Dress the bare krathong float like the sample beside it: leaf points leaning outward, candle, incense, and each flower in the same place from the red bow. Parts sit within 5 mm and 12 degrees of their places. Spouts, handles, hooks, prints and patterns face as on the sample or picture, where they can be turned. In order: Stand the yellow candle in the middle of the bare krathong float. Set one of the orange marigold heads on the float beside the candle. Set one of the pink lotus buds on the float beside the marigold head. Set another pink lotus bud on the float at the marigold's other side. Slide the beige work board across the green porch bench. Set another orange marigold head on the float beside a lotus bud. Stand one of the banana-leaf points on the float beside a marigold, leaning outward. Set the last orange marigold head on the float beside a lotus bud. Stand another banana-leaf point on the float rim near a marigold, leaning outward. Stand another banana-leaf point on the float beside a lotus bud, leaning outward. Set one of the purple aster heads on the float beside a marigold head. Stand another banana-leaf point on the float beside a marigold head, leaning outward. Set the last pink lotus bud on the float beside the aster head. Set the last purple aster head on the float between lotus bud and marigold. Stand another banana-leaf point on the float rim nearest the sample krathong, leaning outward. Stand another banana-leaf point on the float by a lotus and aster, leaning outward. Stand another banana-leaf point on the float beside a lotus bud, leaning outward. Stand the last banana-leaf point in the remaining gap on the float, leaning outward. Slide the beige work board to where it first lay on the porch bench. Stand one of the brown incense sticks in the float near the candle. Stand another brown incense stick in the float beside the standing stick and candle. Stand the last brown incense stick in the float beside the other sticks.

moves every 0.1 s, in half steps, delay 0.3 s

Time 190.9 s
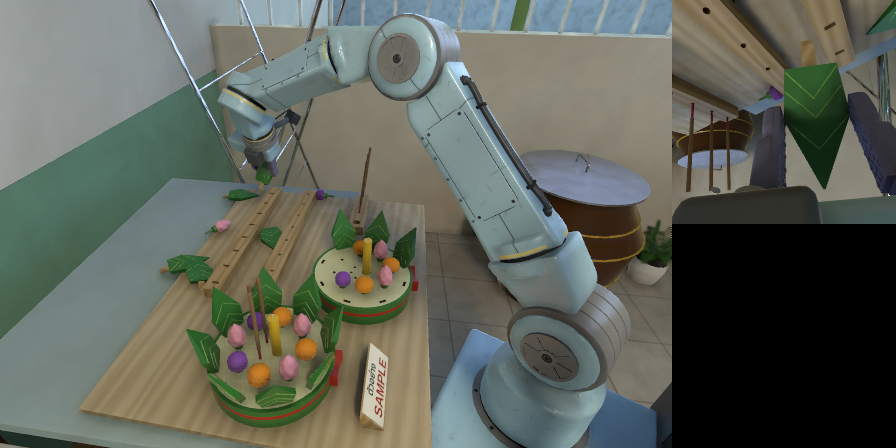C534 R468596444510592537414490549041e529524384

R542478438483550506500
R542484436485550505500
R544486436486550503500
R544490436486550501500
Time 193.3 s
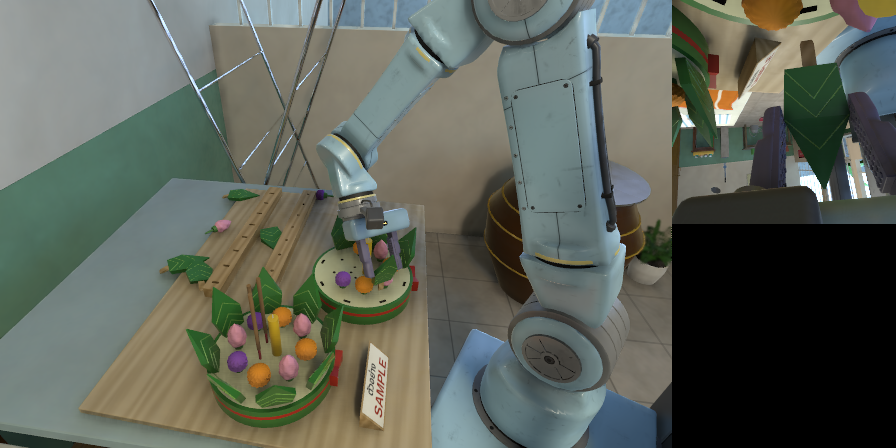C534 R519607369522582448591502541041e550504362

hold
hold
hold
R502500502500498504500
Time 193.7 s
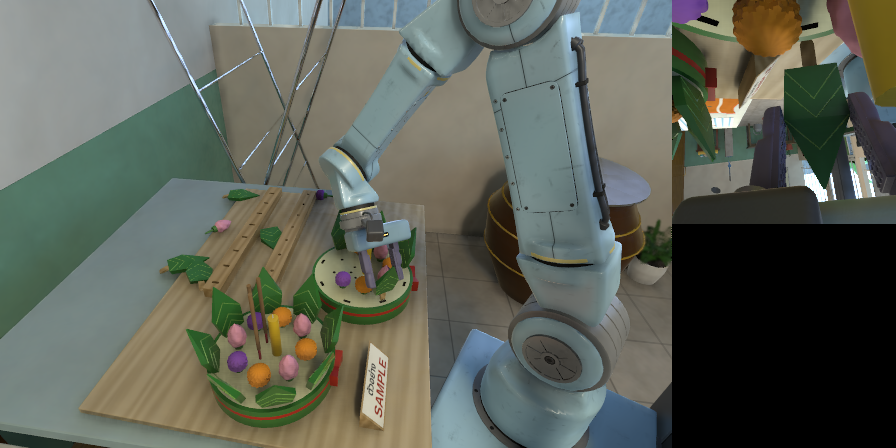C534 R519610368522582447592501540041e548505363

R506502505499498508500
R504504502
R502506500500500502500
R500508500
R502510502
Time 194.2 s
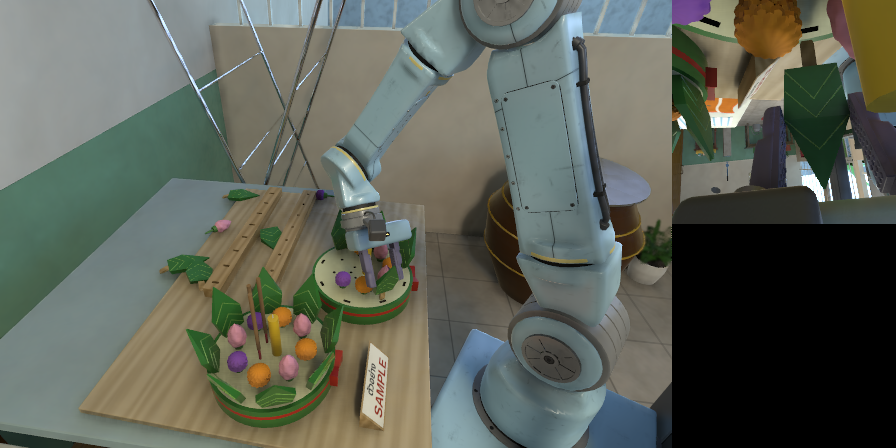C534 R520611369520583447591504541041e549505363

R500510502
R500508500
R500506500
hold
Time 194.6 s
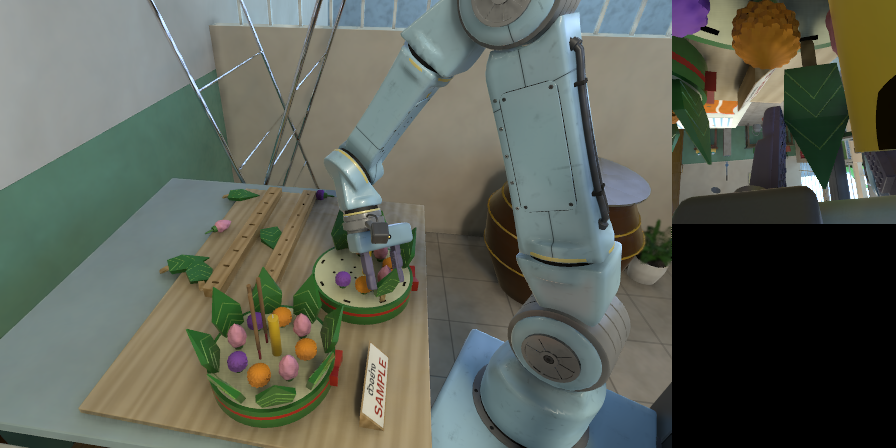C534 R520612369519583447591505541041e548505364

hold
R498512500
R500522498
R500526500
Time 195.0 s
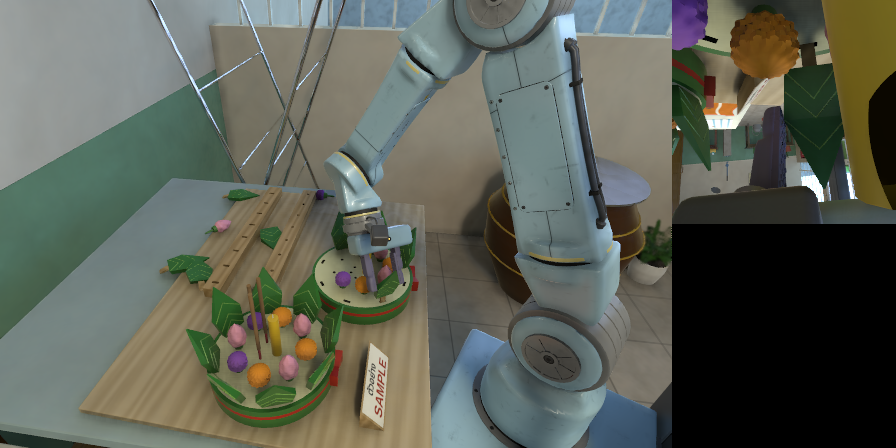C534 R520613369520583447591504541041e548506365

R500526502502500502508
R500522502502500502507
hold
R500500500
